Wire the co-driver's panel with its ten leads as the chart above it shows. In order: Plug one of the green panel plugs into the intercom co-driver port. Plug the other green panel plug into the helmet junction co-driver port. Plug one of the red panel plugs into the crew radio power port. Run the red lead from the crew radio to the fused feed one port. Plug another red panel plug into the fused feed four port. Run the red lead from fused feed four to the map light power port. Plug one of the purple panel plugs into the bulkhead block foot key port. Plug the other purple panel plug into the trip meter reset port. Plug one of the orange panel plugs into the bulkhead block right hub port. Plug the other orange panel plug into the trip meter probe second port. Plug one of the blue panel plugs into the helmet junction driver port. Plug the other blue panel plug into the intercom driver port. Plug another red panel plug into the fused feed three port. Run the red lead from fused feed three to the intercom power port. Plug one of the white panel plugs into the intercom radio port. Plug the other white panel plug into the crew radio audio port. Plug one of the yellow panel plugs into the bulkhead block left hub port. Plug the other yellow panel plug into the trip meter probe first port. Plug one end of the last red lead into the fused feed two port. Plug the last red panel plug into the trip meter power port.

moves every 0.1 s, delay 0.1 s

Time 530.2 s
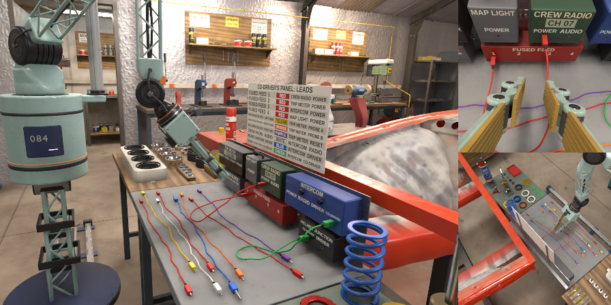C513 R497575504563576516523501403032e435393497

R521500447499509498500
R521499447499509498500
R521499447499510497500
R521500447498510497500
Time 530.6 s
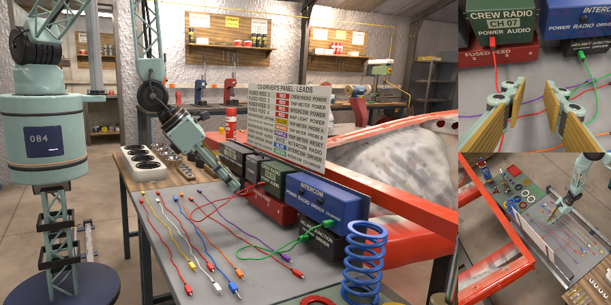C513 R506575481566575509512502401032e431396488

R521501448498510498500
R521502448499510498500
R521508450499510497500
R520514452498510497500
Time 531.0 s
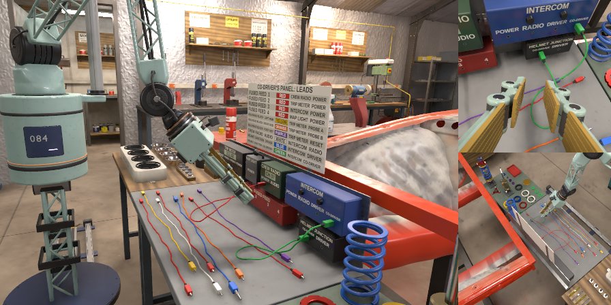C513 R515576458568573501499502400032e430402481

R519522455498510498500
R520527459498510497500
R523532465498510497500
R525534472497510498500
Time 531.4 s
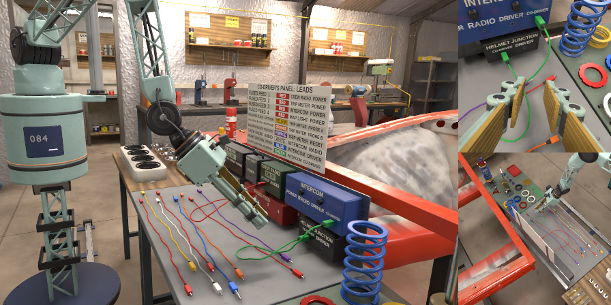C513 R524588440570571492487502401032e433417474

R525530482497508498500
R522524490498507498500
R516516495498505498500
R511510499498504499500
